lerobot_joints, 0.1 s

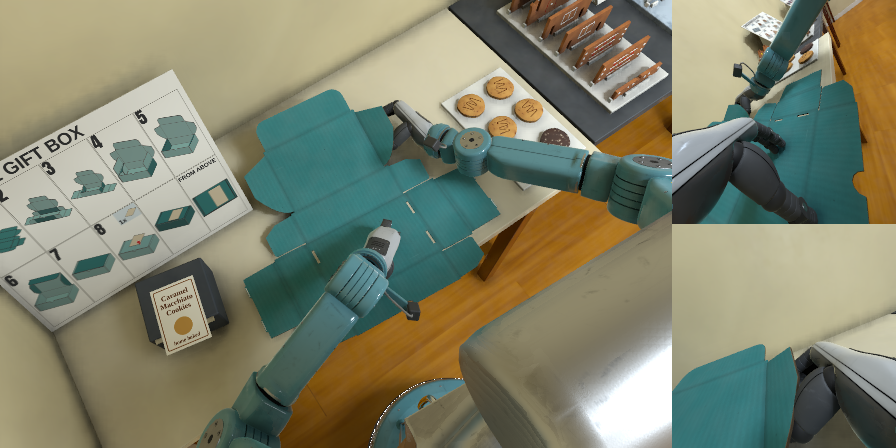R joints 49 30 -65 71 144 9 -19, 654 -105 24, 38 83 -42, 92 -38 10, 3, tips 16 21 107, 20 35 72, 6 44 74. L joints 38 24 -60 119 24 -76 25, 396 4 16, 2 -1 -100, -71 71 -2, 91, tips 15 7 124, 21 -99 125, 4 -99 125. Torso joints 293. Base. Camera 130 179 900, 39 -14 -91, -47 -88 -6
{"right_j1.pos": 49.1, "right_j2.pos": 30.3, "right_j3.pos": -64.8, "right_j4.pos": 70.7, "right_j5.pos": 143.8, "right_j6.pos": 9.4, "right_j7.pos": -18.9, "right_grip.pos": 3, "right_thumb_x.pos": 16.4, "right_thumb_y.pos": 21.2, "right_thumb_z.pos": 106.6, "right_index_x.pos": 19.8, "right_index_y.pos": 35.0, "right_index_z.pos": 72.3, "right_middle_x.pos": 6.2, "right_middle_y.pos": 43.9, "right_middle_z.pos": 73.9, "left_j1.pos": 38.1, "left_j2.pos": 23.5, "left_j3.pos": -59.8, "left_j4.pos": 119.3, "left_j5.pos": 24.0, "left_j6.pos": -75.9, "left_j7.pos": 24.9, "left_grip.pos": 94, "left_thumb_x.pos": 15.1, "left_thumb_y.pos": 6.6, "left_thumb_z.pos": 124.3, "left_index_x.pos": 21.2, "left_index_y.pos": -99.2, "left_index_z.pos": 125.5, "left_middle_x.pos": 3.7, "left_middle_y.pos": -98.9, "left_middle_z.pos": 125.2, "t1.pos": 293.0, "forward.pos": 0.0, "left.pos": 0.0, "turn_left.pos": 0.0}

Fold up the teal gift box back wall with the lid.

{"right_j1.pos": 59.0, "right_j2.pos": 36.3, "right_j3.pos": -79.8, "right_j4.pos": 80.5, "right_j5.pos": 149.9, "right_j6.pos": 15.4, "right_j7.pos": -13.6, "right_grip.pos": 3, "right_thumb_x.pos": 16.7, "right_thumb_y.pos": 21.2, "right_thumb_z.pos": 106.5, "right_index_x.pos": 19.1, "right_index_y.pos": 35.6, "right_index_z.pos": 71.6, "right_middle_x.pos": 6.2, "right_middle_y.pos": 43.8, "right_middle_z.pos": 74.5, "left_j1.pos": 37.4, "left_j2.pos": 23.5, "left_j3.pos": -60.4, "left_j4.pos": 117.3, "left_j5.pos": 24.1, "left_j6.pos": -74.6, "left_j7.pos": 24.3, "left_grip.pos": 79, "left_thumb_x.pos": 16.5, "left_thumb_y.pos": -0.4, "left_thumb_z.pos": 125.8, "left_index_x.pos": 21.2, "left_index_y.pos": -99.0, "left_index_z.pos": 125.3, "left_middle_x.pos": 4.1, "left_middle_y.pos": -104.1, "left_middle_z.pos": 126.3, "t1.pos": 292.9, "forward.pos": 0.0, "left.pos": 0.0, "turn_left.pos": 0.0}
